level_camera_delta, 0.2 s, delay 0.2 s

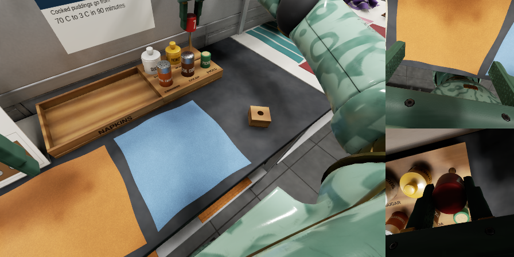R -9 246 581, -9 99 12, 82 1 57, 36. L -255 205 56, 0 100 0, 82 0 57, 110. Base. Head -34 54. Camera 386, 0 81 58, 100 0 0

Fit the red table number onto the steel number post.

R500501502499500500495 L500500502500500500500 B500500500
